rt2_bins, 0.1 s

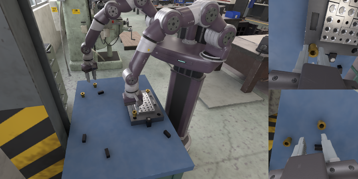R 410 -446 89, 0 0 -100, -100 1 0, 39. L 431 -11 79, -9 5 -99, -81 58 10, 24. Base. Camera 874 395 649, -60 -55 -58, -69 73 2

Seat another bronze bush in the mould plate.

0 128 128 128 128 128 128 149 128 128 128 128 128 128 255 128 128 128
